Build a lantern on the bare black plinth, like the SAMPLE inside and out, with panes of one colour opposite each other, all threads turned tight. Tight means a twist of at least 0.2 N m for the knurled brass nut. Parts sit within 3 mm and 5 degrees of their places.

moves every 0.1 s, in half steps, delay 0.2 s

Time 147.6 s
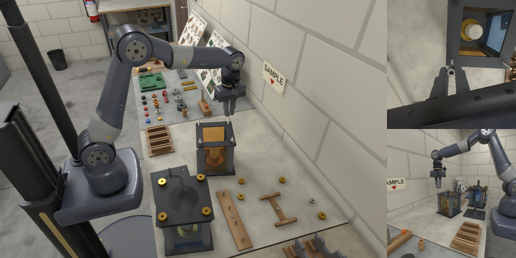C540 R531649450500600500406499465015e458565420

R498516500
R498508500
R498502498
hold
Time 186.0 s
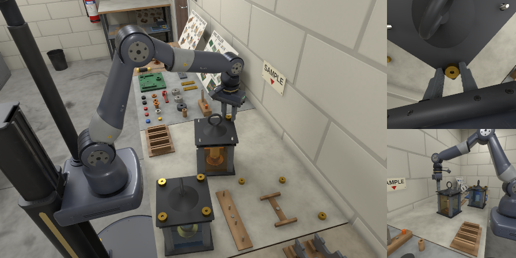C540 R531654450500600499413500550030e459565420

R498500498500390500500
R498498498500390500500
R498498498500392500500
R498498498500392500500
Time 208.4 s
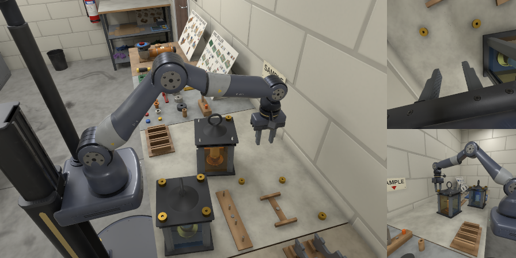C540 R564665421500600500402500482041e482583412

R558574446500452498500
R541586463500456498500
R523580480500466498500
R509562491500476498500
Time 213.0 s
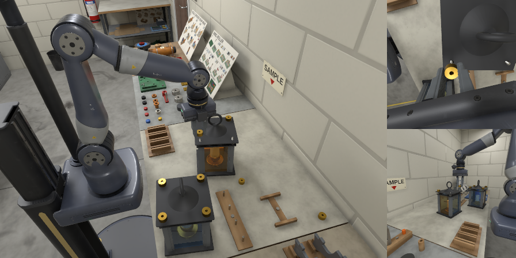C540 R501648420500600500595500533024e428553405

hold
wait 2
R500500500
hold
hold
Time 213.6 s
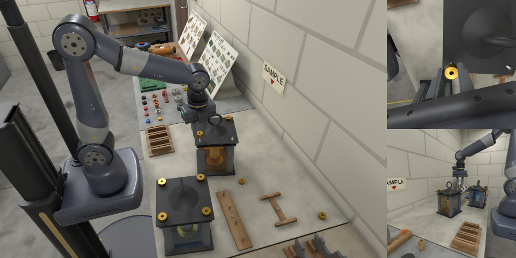C540 R501649420500600500594500535024e428553405

hold
R500512500
R500524498
R500526498
R498520498
R500510500
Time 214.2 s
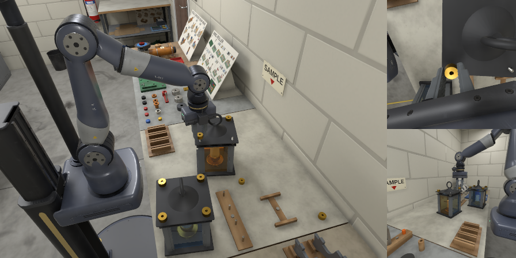C540 R501652420500600500594500535024e430553405

R500502500
hold
hold
R500502500500548500500
R500502500500594500500
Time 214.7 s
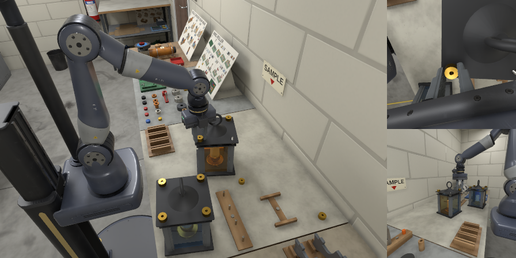C540 R501655420500600500594500535024e431553405

R500502500500610500500
R500502500500612500500
R500502500500614500500
R500502500500614500500
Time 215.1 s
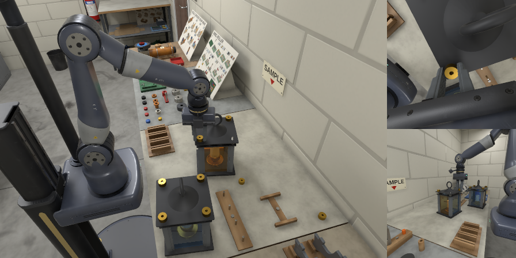C540 R501655420500600500600500492024e431553405

R500502500500614500500
R500502500500614500500
R500502500500612500500
R500502500500612500500
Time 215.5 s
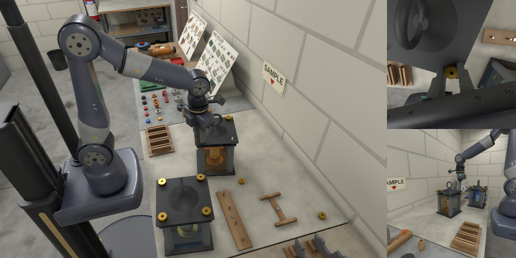C540 R501655420500600499550499413024e431553405

R500502500500614500500
R500502500500612500500
R500502500500614500500
R500502500500614500500
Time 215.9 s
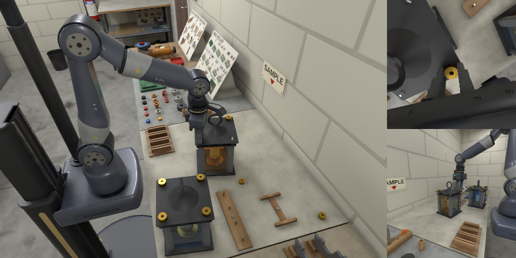C540 R501655420500600499470499405024e431553405

R500502500500614500500
R500502502500612500500
R500502502500614500500
R500502502502614500500
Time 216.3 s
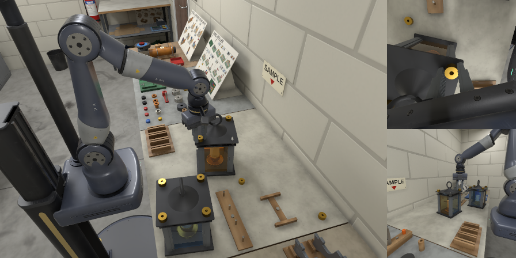C540 R501655420500600499408500460024e431553405

R500502502502612500500
R500502502500612500500
R500502500500614500500
R500502500500606500500
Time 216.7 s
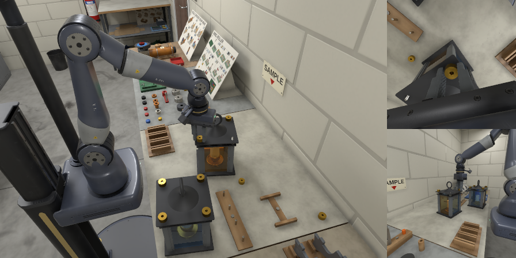C540 R501655420500600500409500542024e431553405

R500502500500568500500
R500502500500524500500
hold
hold
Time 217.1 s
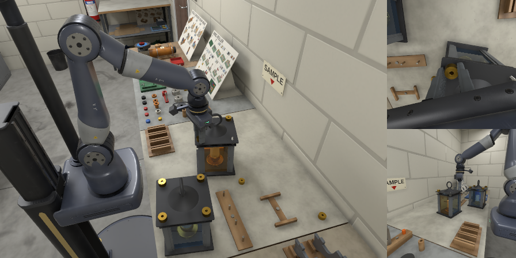C540 R501655420500600500457500590024e431553405

R500502500500500500510
R500502500500500500507
hold
R500500500
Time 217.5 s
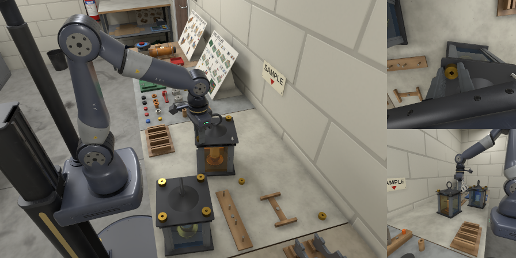C540 R501655420500600500460500591026e431553405

R500500500500492500500
R500498500500450500500
R500498498500406500500
R500498498502386500500
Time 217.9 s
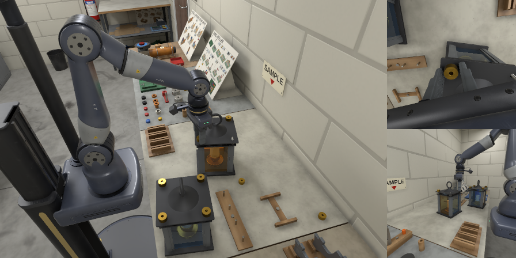C540 R501655420500600499457500590030e432553406

R500500500502382500500
R498500500500380500500
R498498498500382498500
R500498498500382498500
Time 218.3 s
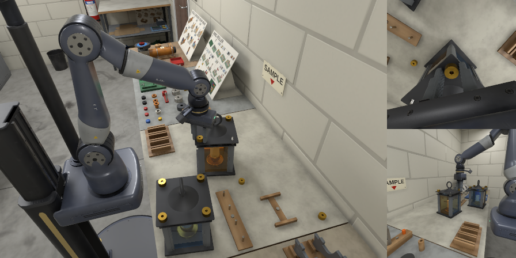C540 R502655420500600500406500533031e432553405

R500500498500380500500
R500500500500380500500
R500498500500382500500
R498498500500380500500
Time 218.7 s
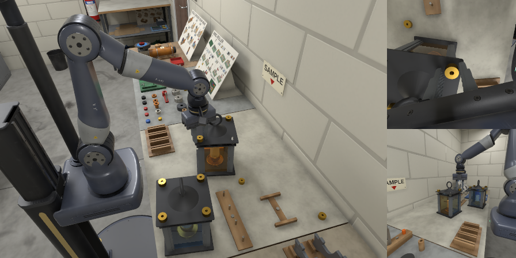C540 R501655420500600500415500447031e431553405

R498500498500382500500
R500500498500382500500
R500500498500384500500
R500498500500382500500
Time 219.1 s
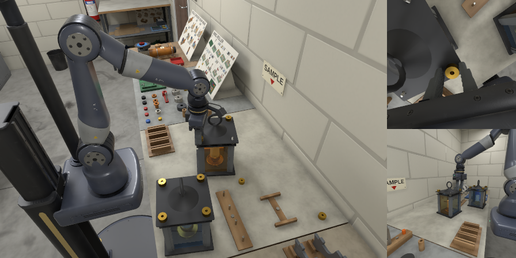C540 R501655420500600500489500401031e431553405

R498498500500380500500
R498498500500382500500
R500500498500382498500
R500500498500382498500
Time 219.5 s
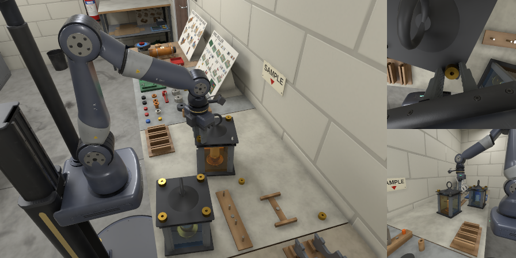C540 R501655420500600500570500429031e431553405

R498500498500382500500
R500498500500380500500
R500498500500382500500
R500498498500380500500
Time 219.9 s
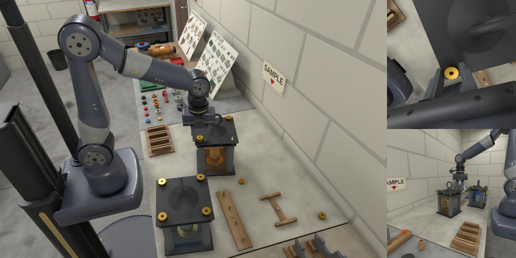C540 R501655420500600500599500511031e431553405

R500500498500382498500
R498500500500382498500
R498498500500390500500
R500498498500430500500
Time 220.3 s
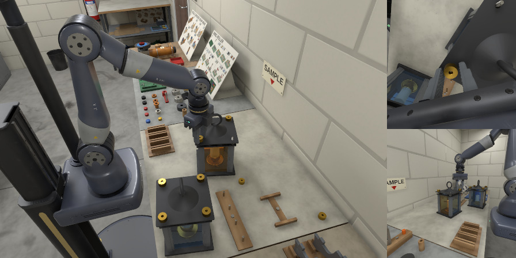C540 R502655420500600500554500584031e431553405

R500500498500474500500
hold
hold
R500500500500502500469
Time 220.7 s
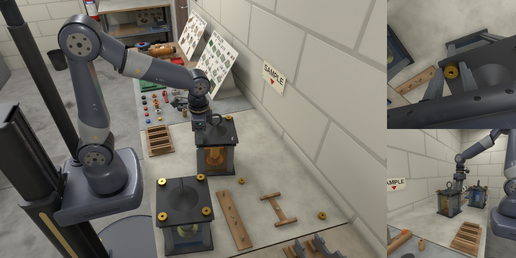C540 R501654420500600500503500600030e431553405

hold
hold
hold
R500498500500508500500
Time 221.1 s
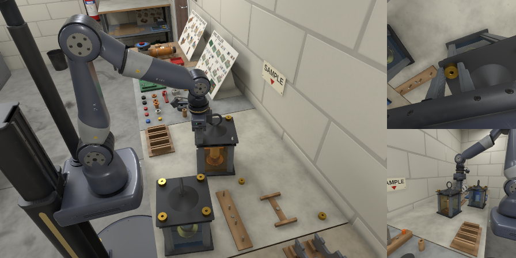C540 R501655420500600499504501600024e431553405

R500500500500546500500
R500500500500588500500
R500500500500606500500
R500500500500608500500
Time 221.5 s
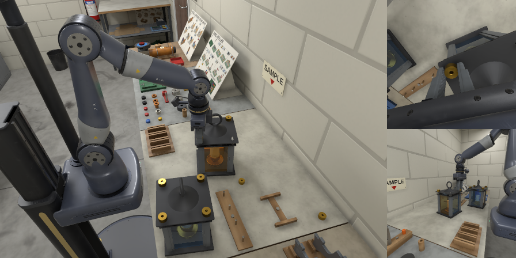C540 R501655420500600499518501598024e431553405

R500500500500610500500
R500500502500612500500
R500500502500612500500
R500500502500612500500
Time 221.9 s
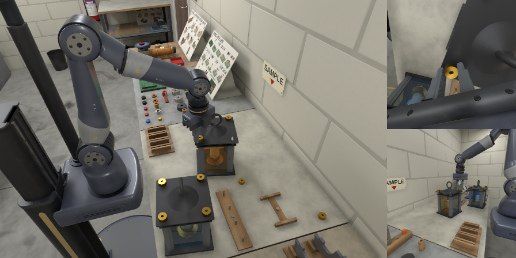C540 R501655420500600500584500555024e431553405

R500500502500612500500
R500500502500612500500
R500500502500610500500
R500500502500612500500
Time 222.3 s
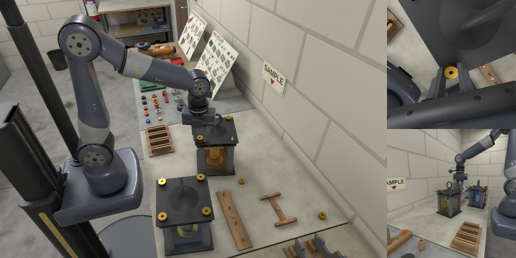C540 R501655420500600499597500474024e431553405

R500500502500612500500
R500500502500614500500
R502500500500612500500
R502500500500608498500
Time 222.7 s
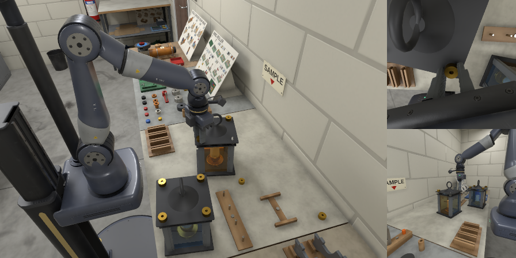C540 R501655420500600499546500411024e431553405

R502500500500612498500
R502500500500610500500
R500500500500612500500
R500500500500612498500
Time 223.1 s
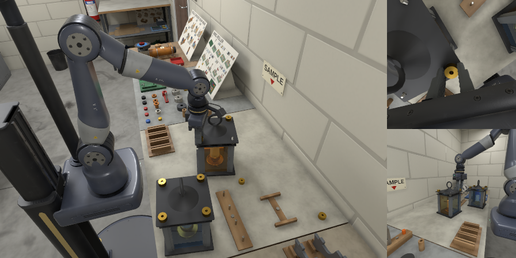C540 R501655420500600499465499406024e431553405

R500500500500610500500
R500500500500610500500
R500500500500612500500
R500500500500608500500
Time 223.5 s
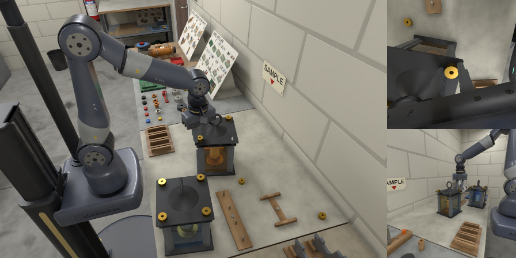C540 R501655420500600500407500463024e431553405

R500500500500608500500
R500500500500610500500
R500500500500610500500
R500498500500602500500
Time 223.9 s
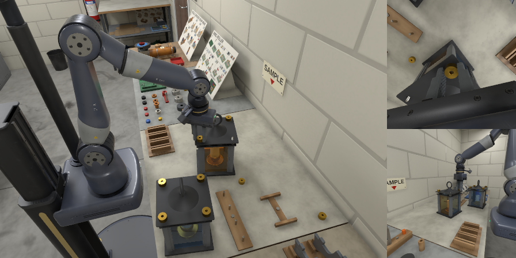C540 R501655420500600500410500544024e431553405

R500498500500564500500
R500498500500524500500
hold
hold
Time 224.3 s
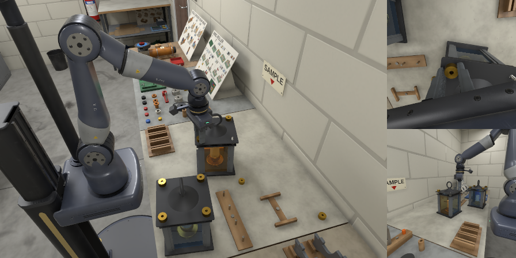C540 R501655420500600500459500591024e431553405

R500498500500500500510
R500498500500500500507
hold
hold
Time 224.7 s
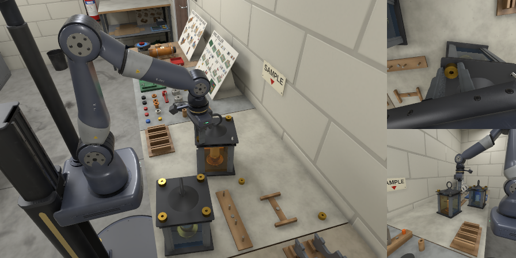C540 R502655420500600500460500592029e431553405

R498500498500474500500
R498500498500430500500
R500500500500402500500
R500500500500394500500
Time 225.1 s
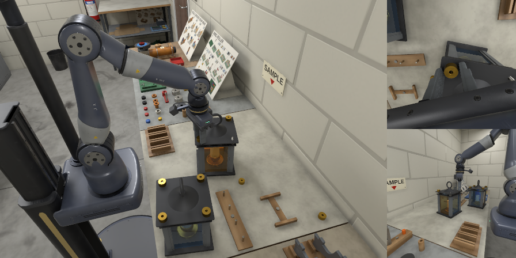C540 R501655420500600500447500585031e431553405

R498500498500392500500
R498500498500390500500
R500500500500388500500
R500500500502390500500
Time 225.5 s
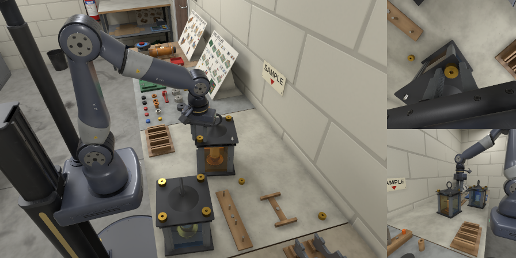C540 R501655420500600499402500520031e431553405

R500498498502392500500
R500498498500390500500
R500500500500388500500
R498500500500390500500
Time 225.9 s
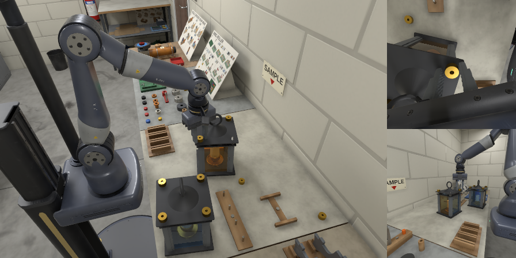C540 R501655420500600500419500441031e431553405

R498498498500390500500
R500498498500390500500
R500500498500390500500
R498500500500392500500
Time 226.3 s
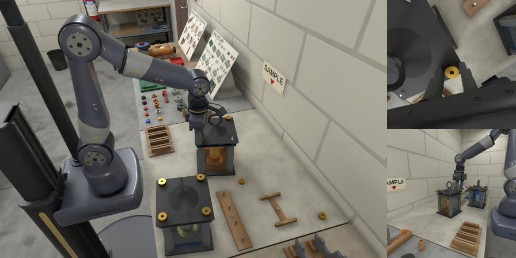C540 R501655420500600500491500400031e431553405

R498500500500390500500
R500500500500390500500
R500500498500390500500
R500498498500392500500
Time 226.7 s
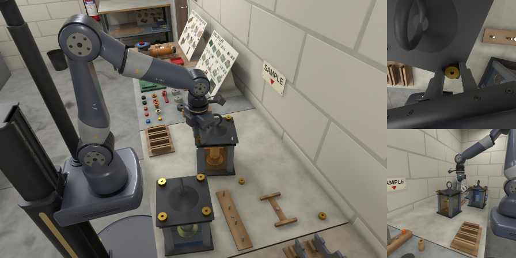C540 R501655420500600499567500426031e431553405

R500498498500390500500
R500500500500390500500
R498500500502388500500
R498500500502390500500
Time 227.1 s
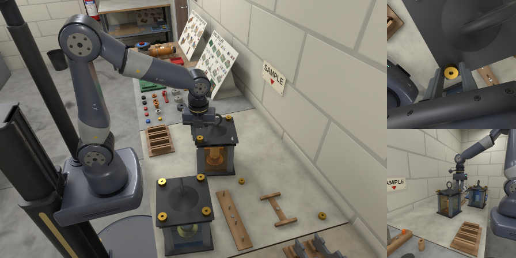C540 R502655420500600499600500500031e431553405

R500500498500392498500
R500500498500392498500
R500498498500390500500
R500498500500390500500
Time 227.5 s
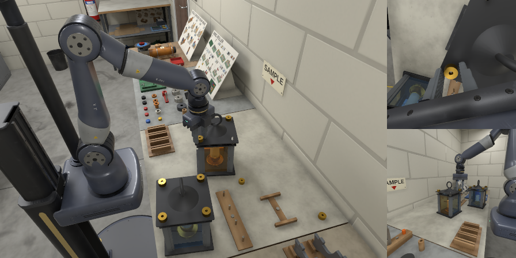C540 R501655420500600500567500574031e431553405

R498500500500414500500
R498500498500458500500
hold
hold
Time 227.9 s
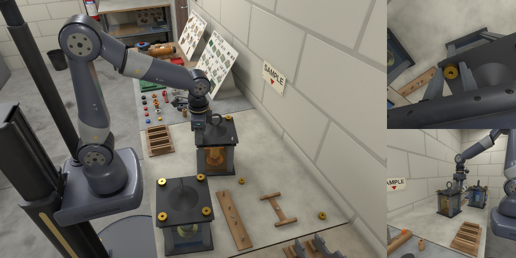C540 R501655420500600500505500600031e431553405

hold
R500500500500500500469
hold
hold
hold
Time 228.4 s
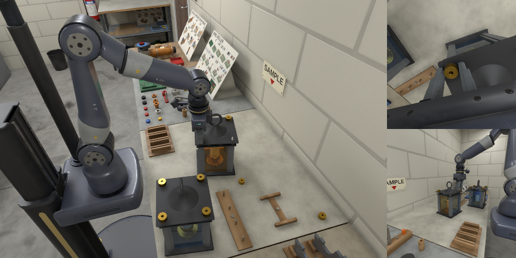C540 R501655420500600499504501600025e431553405

R500498500500526498500
R500498500500574498500
R500498500500608500500
R500498500502618500500
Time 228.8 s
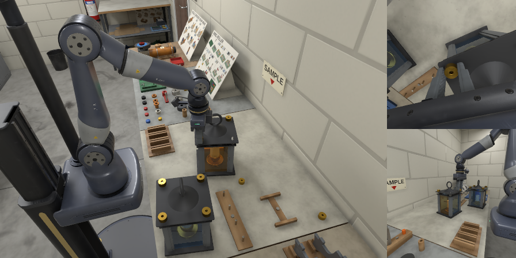C540 R501655420500600499519501598024e431553405

R500498500502618500500
R500498502500620500500
R500498502500618500500
R500498502502620500500
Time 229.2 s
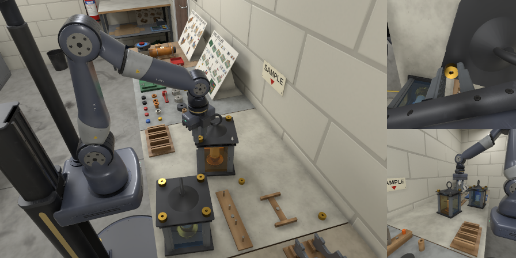C540 R501655420500600500588500548024e431553405

R500498502502620500500
R500498502500620500500
R500498502500618500500
R500498502502618500500
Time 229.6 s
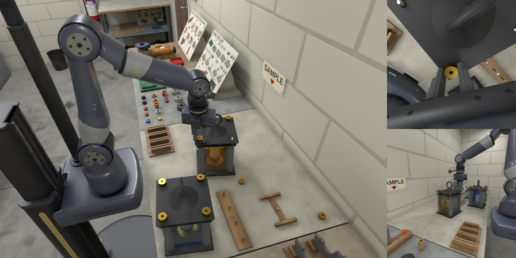C540 R501655420500600499592500461024e431553405

R500498502502618500500
R502498500500618500500
R502498500500620500500
R502498500500620498500
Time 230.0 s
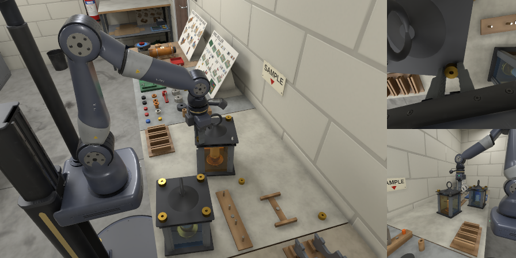C540 R501655420500600499528500404024e431553405

R502498500500618498500
R502498500500620500500
R500498500500618500500
R500498500500620500500
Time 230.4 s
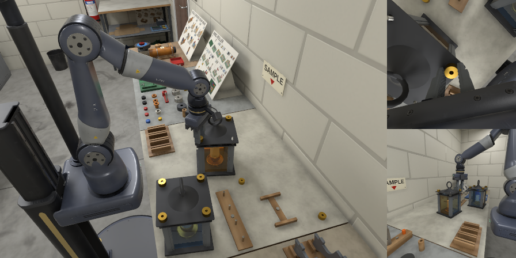C540 R501655420500600500442499419024e431553405

R500498500500618500500
R500498500500618500500
R500498500500618500500
R500498500500618500500
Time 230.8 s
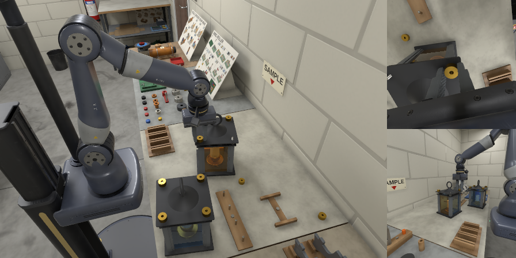C540 R501655420500600500400500496024e431553405

R500498500500618500500
R500498500500620500500
R500498500500590500500
R500498500500544500500
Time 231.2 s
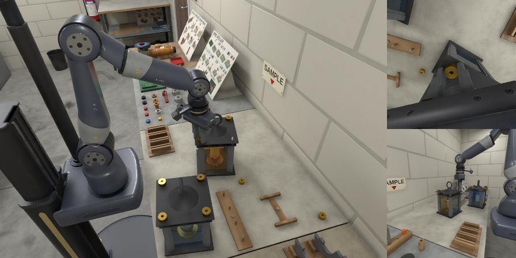C540 R501655420500600500434500575024e431553405

hold
hold
R500498500500500500510
R500498500500500500507
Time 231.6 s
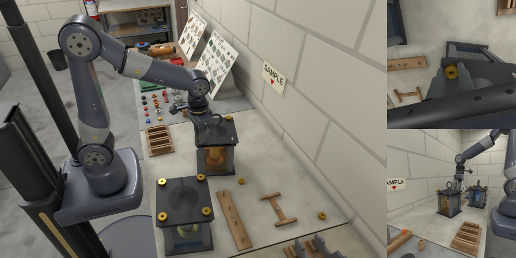C540 R501655420500600500460500592024e431553405

hold
hold
R498500498500490500500
R498500498500452500500
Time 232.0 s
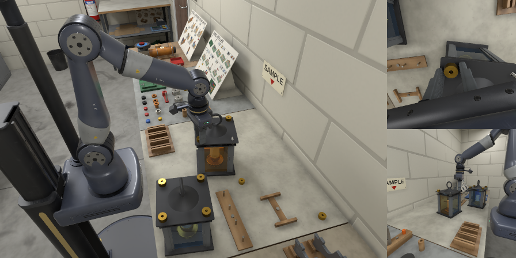C540 R502655420500600500460500592031e431553405

R498500500500412500500
R500500500500394500500
R500500498500392500500
R500500498500388500500
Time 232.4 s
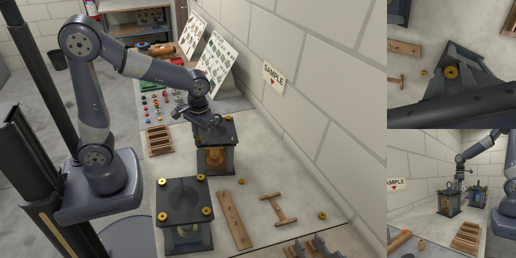C540 R501655420500600500424500566031e431553405

R498498500500390500500
R498498500500392500500
R500500498500390500500
R500500498500390500500
